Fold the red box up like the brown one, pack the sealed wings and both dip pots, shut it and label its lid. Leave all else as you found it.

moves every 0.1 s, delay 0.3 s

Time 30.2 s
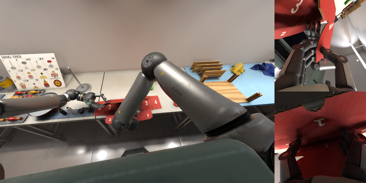C551 R488658334492570571401489499110t500435645i523563646m500563647r477563647e518551322 L447638334596523486526434571000t500507641i523491646m500492646r477493646e375564281 E491552

Ri500493502
hold
Lt500487493i500510495m500514493r500513494
hold
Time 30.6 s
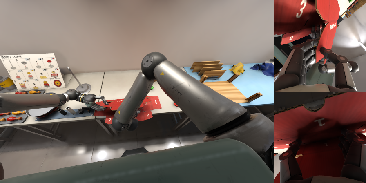C551 R488658333491570571401489498109t500436645i523564646m500563647r477563647e517551322 L447640332594529484532430563000t500507641i523491646m500492646r477493646e376558284 E491552

Ri500493502 L499499500498499500500
L499495504494497498500e494509492
L498491509489495495500t500490495i500507496m500510495r500510495e492519487
L497486517482491492500t500497499i500502499m500504499r500503499
L497484522477489491500t500501500i500499500m500499500r500499500
Rt500500499 L496484527474487491500
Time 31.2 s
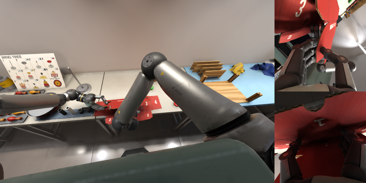C551 R488658333491570571401489498110t500436645i523563646m500563647r477563647e517551322 L447639333595525484529432568000t500507641i523491646m500493646r477493646e376559283 E491552

L496485529474487491500t500501500m500499499r500499500
L496489524478489493500t500501500i500500499r500499500
L496492518483491495500t500503500i500498499m500497499r500497500
Rt500500501i500492503 L493494512489494497500t500509501i500492500m500492500r500491500
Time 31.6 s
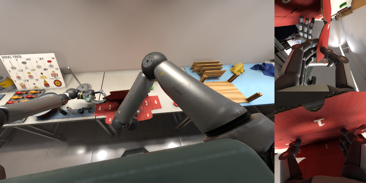C551 R488658334491570571401489498110t500435645i523563646m500563647r477563647e518551322 L446632343599509494509457590000t500509642i523489646m500491647r477492646e374572277 E491552

L490496507493496498500t500506501i500496500m500496500r500495500
L488498504496498499500t500509502i500496500m500494500r500494500
R502505499t500498501i500495502m500502500r500502500 L486499502497499500500t500509502i500495501m500493501r500493501
R502493500t500494501i500499502m500506500r500506500 L481499498499500501500t500511502i500491501m500490501r500490501
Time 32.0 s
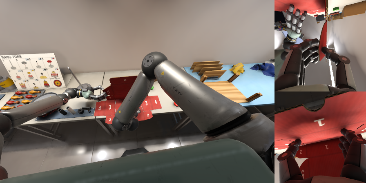C551 R488658334490570571401489498110t500435644i523563647m500563647r477563647e518551322 L443629351600502504496478597010t500514642i523485646m500486646r477487646e374578274 E491552

R503481503497503500500t500491500i500504502m500509500r500509500 L476500492501500503500t500512501i500489500m500489500r500488500
R508479511489501498500t500492500i500509500m500509500r500509500 L484499484499499510500t500513501i500488500m500488500r500488500
R511486516481498496500t500494500i500510498m500505500r500505500 L497499476496498517500t500510500i500491500m500491500r500490500
R512492520477495496500t500497500i500507498e572471517 L504500473494497522500t500506500i500494500m500494500r500494500e480442485
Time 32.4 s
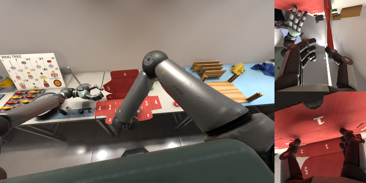C552 R489656333491571570401489499118t500431645i523562649m500567647r477567647e519550322 L435629350600502505495481598028t500524645i523478647m500478647r477478647e374579271 E491552

R512496521475494496500i500504498e563480510 L506502472493496524500t500502500e484448482
R511498521474494496500e550489505 L506503469493496526500e487458479
R510500522473494496500e534497502 L506504465491496530500e489469477
R510501522475495496500e518502501 L510506462490496534500e492482480
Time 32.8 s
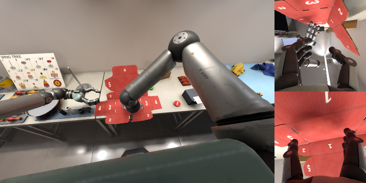C552 R493651340495588547400495498126t500424645i523573647m500574647r477574647e541537329 L433630341596528508495487599049t500535645i523468647m500468647r477468647e365561266 E491552

R510503518479496497500 L518508463492496535500e497488492
R508507511485497498500 L527511467495496536500e506487515
R505513507492498499500 L537516472498497536500e520483545
R503516504497499500500 L542518477500497534500e534483568
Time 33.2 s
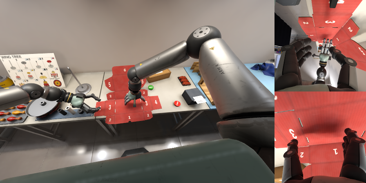C552 R497652349499599512400500492126t500424645i523574647m500574647r477574647e557535331 L436633326573568509492496600050t500535645i523467647m500467647r477467647e360547255 E491552

R502516502 L539516483502498528500e545490573
R501513501 L536514486503499523500
R500510499 L534515487504499520500
R500505499 L536517490510500517500
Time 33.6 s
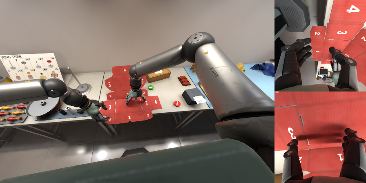C552 R499658352500600500401500489126t500424645i523574647m500574647r477574647e555539331 L450641314530595509489493599050t500535645i523467647m500467647r477467647e367541270 E491552

R501504499500500500500 L538519494515501513500
Rt500502500 L533518497516503508500
Ri500501500 L525514499514503504500
L514508499509502501500
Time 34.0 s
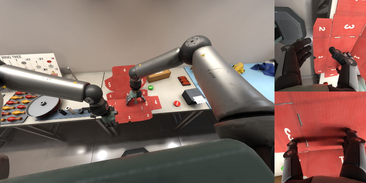C551 R498660352500600500401500489126t500423645i523574647m500574647r477574647e554542332 L464648310503598521493479598050t500535645i523467647m500467647r477467647e394540299 E491552

Rt500503501
Rm500499500r500499500 L500500499
hold
Rt500503502
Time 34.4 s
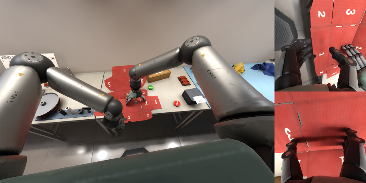C551 R498660352500600500401500489126t500423644i523574646m500575647r477575647e553542332 L472653311499593537497463593050t500535645i523467647m500467647r477467647e418546311 E491552

hold
Rt500504502
L499499499
R501504498t500504502
Rt500504502m500499501 L500499499
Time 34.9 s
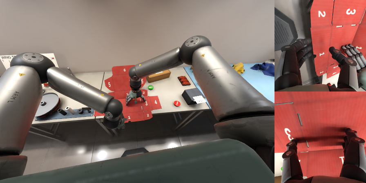C551 R498660353500600500401500489126t500423644i523574647m500574646r477574646e554542332 L472653311499593537497463593050t500535645i523467647m500467647r477467647e418546311 E491552

Ri500499500m500498501
Rr500498501
R501505498t500505502 L501505499502500500500t500502500i500498500m500498500r500498500
R501507498 L502518498506499500500e516516505
R501508498 L502527500509499500500
R501508498 L502524506508499501500
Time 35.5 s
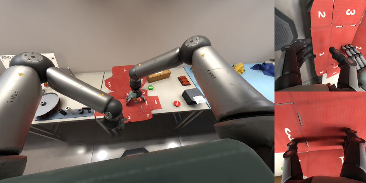C551 R498660352500600500401500489126t500423645i523574646m500574646r477574646e554542332 L472653310499593537497463593050t500535645i523467647m500467647r477467647e418546311 E491552

Ri500499501 L500514511505499501500t500499500i500501500m500501500r500501500
Rt500506502 L499500511501499500500t500495500i500502500m500503500r500503500
L498487509497500499500t500498500
L499480506494500499500t500495500i500505500m500505500r500505500
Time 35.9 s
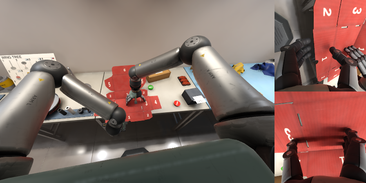C551 R498660353500600501401500489126t500423645i523574646m500574646r477574646e553542332 L473661312498589546496454589053t500536645i523465647m500466647r477465647e425554313 E491552

L499477507493500500500t500493500i500501500m500501500r500508500
R501508498t500507503m500497501 L498472517493500500500t500490500i500501500r500500499
L497470529492500499500t500488500i500500499r500499500e475470490
Rr500497501 L496478539491500499500t500495498i500505499m500505499r500505499e478476490
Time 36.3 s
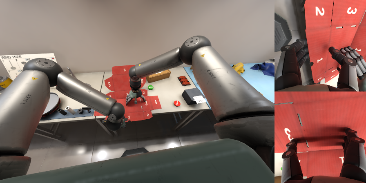C551 R498660353500600500401500489126t500423644i523574646m500575646r477574646e554542332 L472658316498590544495456590048t500533645i523466647m500467647r477468647e420550312 E491552

L496489543492500499500t500489495i500511498m500511498r500512498
Rt500507503i500498501 L495501540494500499500t500483492i500517498m500516497r500517497
L496507531496500500500t500484493i500515498m500515497r500515497
Rt500508504 L498505517t500486494i500514497m500514497r500514497
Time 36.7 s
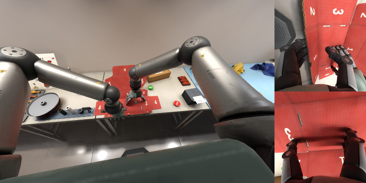C551 R498661353500600501400500490126t500423644i523575646m500574646r477574646e554542332 L471649326498595532495468594040t500523645i523464647m500465647r477467647e412539309 E491552

Lt500495499i500510498m500509498r500509498
Ri500498501 Lt500500501i500507499m500506499r500506499
Rm500497502 Lt500504502i500503500m500502500r500503500
Rt500508503r500497502 Lt500507503i500500501m500499501r500499501
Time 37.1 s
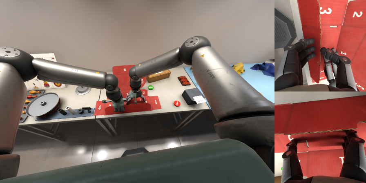C551 R498660353500600501400500490126t500423644i523574647m500574646r477574646e554542332 L470650337498597525495475597014t500509639i523475645m500478645r477479645e410540308 E491552

Lt500508503i500499500m500498501r500498501
Ri500497501 Li500499500m500498501
Rm500496501
Rr500497501
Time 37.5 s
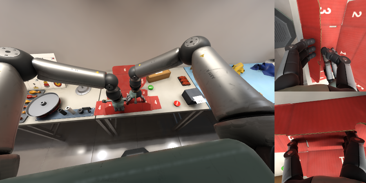C551 R498660353500600501400500490126t500424645i523575647m500575647r477574646e553542332 L470649338498597526495474597015t500513641i523477646m500479645r477481645e410540308 E491552

Rt500508503
hold
hold
Rt500509503
hold
